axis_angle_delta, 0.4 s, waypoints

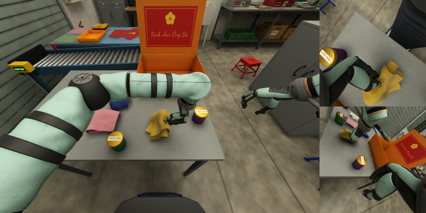R 461 -344 160, 0 -1 -100, 71 71 -1, 30, tips 13 18 104, 18 61 105, 4 61 105. L 454 -40 78, 4 76 -65, 3 65 76, 2, tips 12 -24 105, 18 -39 105, 4 -39 105. Base. Head 0 36. Camera 212 -2 474, 64 0 -77, 0 -100 0

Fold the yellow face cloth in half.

right position: 0.0 0.0 0.0; gripper: 3.1; thumb: 0.0 0.0 0.0; index: 0.0 0.0 0.0; middle: 0.0 0.0 0.0
left position: -0.3 -1.8 -1.6; rotation: 0.37 -0.45 -0.81 0.2; gripper: 0.0; thumb: 0.7 -4.2 -2.3; index: -0.4 2.5 -1.7; middle: 0.2 1.4 -0.9
base: 0.0 0.0 0.0
